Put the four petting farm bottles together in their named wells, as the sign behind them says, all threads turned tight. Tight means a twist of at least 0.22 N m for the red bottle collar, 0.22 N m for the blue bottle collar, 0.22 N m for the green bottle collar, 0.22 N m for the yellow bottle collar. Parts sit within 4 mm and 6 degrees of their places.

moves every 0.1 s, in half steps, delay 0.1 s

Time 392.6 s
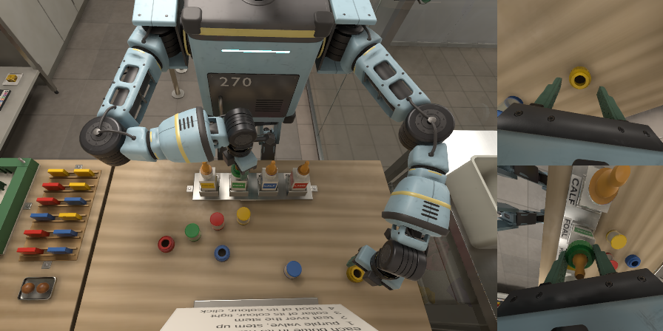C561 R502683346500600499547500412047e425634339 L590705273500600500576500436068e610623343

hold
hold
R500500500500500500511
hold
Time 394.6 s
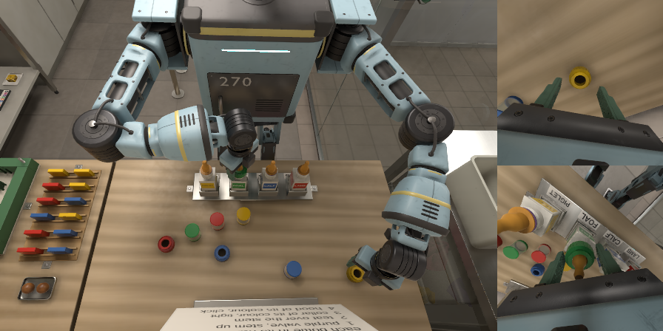C561 R502683346500600500559500581058e425627338 L590705273500600500576500436068e610623343

R500500502500394500500
R500500500500394500500
R500500500500396502500
R500500500500396502500
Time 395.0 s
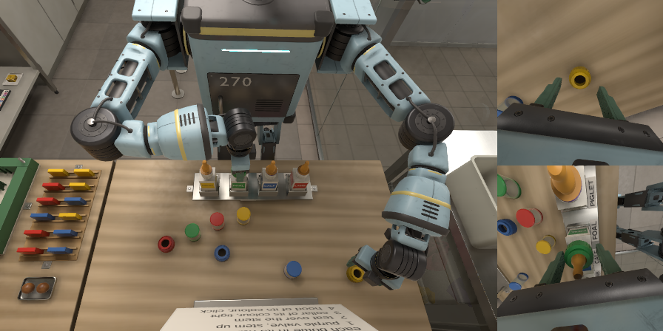C561 R502683346500600500483500598058e424626338 L590705273500600500576500436068e610623343

R502500500502394500500
R500500500502394500500
R500500500500394500500e500486498
R500500500500394500500
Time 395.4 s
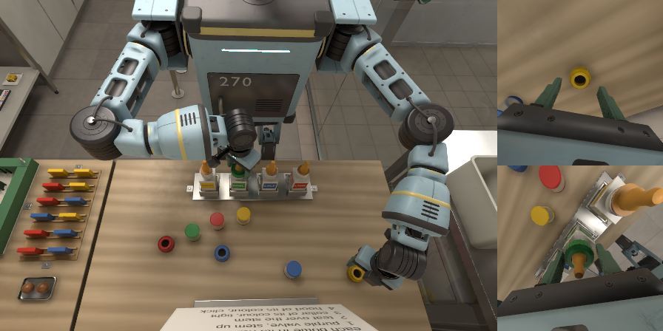C561 R502683346500600500417500555058e425624338 L590705273500600500576500436068e610623343

R500500500500396500500
R500498500500394500500
R500500500500394500500
R500500500500394500500
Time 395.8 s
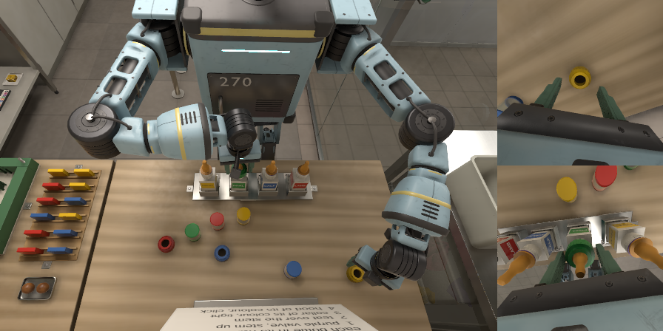C561 R502683346500600500402500479058e425622337 L590705273500600500576500436068e610623343

R500500500500398502500
R500500500500412502500
R500500500500430500500
R500500500500452500500
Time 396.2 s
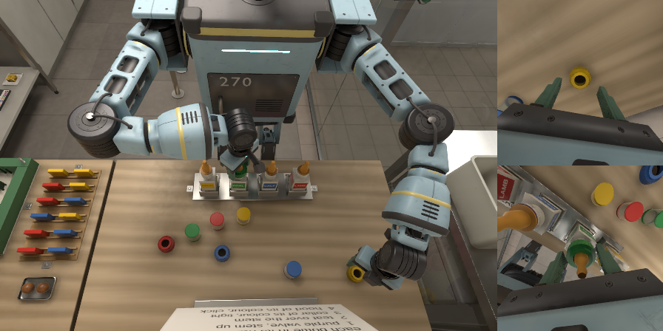C561 R502683346500600500440500420058e425621337 L590705273500600500576500436068e610623343

R500500500500472500500
R500500500500486500500
hold
hold
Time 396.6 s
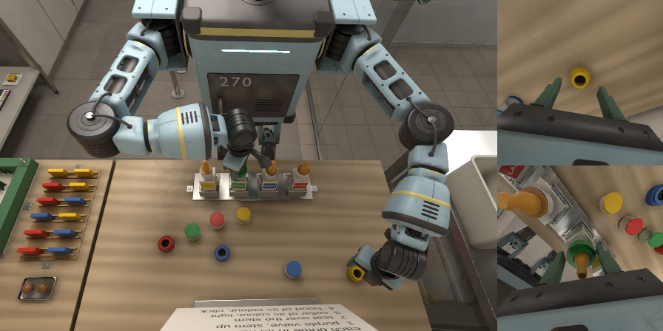C561 R502683346500600500457500410058e425621337 L590705273500600500576500436068e610623343

R500500500500502500481
hold
hold
hold
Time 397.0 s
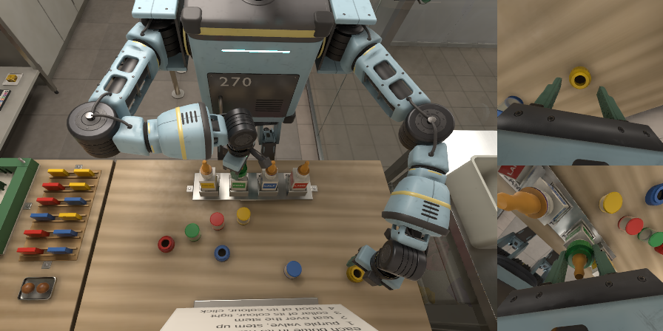C561 R502683346500600500456500410046e425621337 L590705273500600500576500436068e610623343

R500500500500504500500
R500500500500522500492e500494500
R500500500500546500500
R500500500500574500500
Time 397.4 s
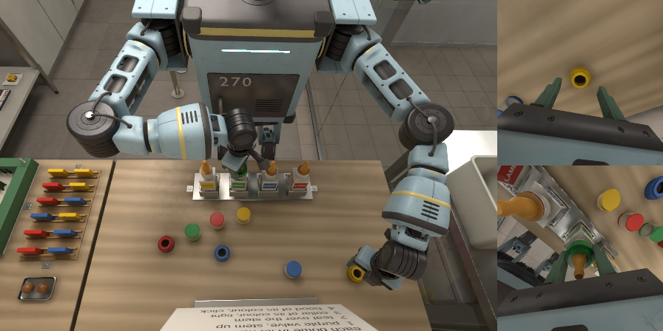C561 R502683346500600500445500416046e425620337 L590705273500600500576500436068e610623343

R500502500500594500500
R500502500500602500500
R500502500500606500500
R500502500500606500500e500502500
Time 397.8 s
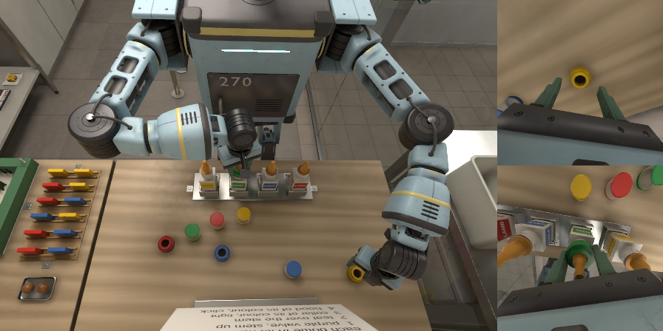C561 R502683346500600500404500472046e425622337 L590705273500600500576500436068e610623343

R500502500500606500500
R498502500500606500500
R498502500500606500500
R498502502500606502500
